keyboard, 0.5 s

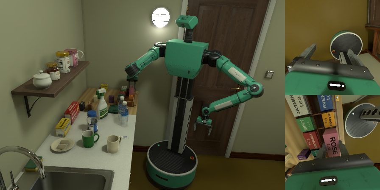R -66 763 1904, 0 100 0, 100 0 -2, 41. L 553 922 1395, 0 100 0, -88 0 48, 110. Base. Camera 1804, 2 41 91, 100 -6 0

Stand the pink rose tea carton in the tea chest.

R> f14 x8
